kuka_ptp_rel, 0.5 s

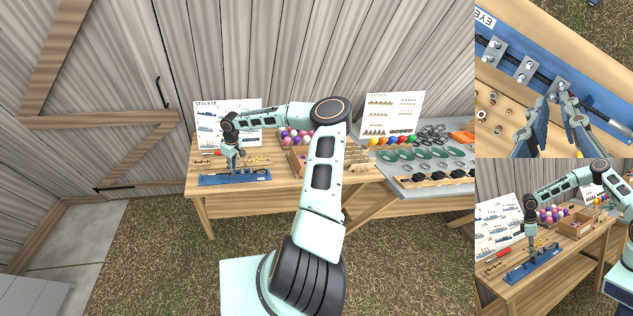R joints 34 67 68 98 -69 66 8, 543 92 81, 1 1 -100, -73 68 0, 18. Torso joints 438. Base. Camera 0 126 724, 68 -8 -73, -12 -99 0

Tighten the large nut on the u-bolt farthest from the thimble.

PTP_REL {A1 -1.01, A2 -1.79, A3 -2.35, A4 -0.44, A5 2.09, A6 -1.72, A7 19.66}
GRIP(8.6)
